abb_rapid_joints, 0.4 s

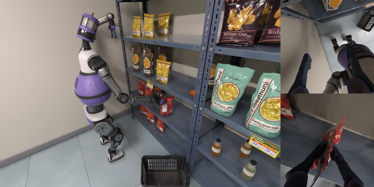R joints 17 17 -2 57 -127 24 -42, 633 -373 685, 82 13 -56, 15 -99 -1, 8. L joints 159 35 -128 86 -40 105 -142, 410 260 1346, 0 0 -100, 0 -100 0, 100. Torso joints 266. Camera -188 -1311 1482, 43 77 -48, 85 -52 -8
T_ROB_R: MoveAbsJ [17.1,16.7,-2.5,56.6,-127.4,23.6,-41.7], vmax, fine, tool0;
T_ROB_R: g_MoveTo 8.1;
T_ROB_L: MoveAbsJ [159.1,35.3,-128.5,85.8,-39.5,104.8,-142.0], vmax, fine, tool0;
T_ROB_L: g_MoveTo 100.0;
Set_torso [265.6];

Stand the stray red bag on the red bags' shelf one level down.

T_ROB_R: g_MoveTo 48.1;
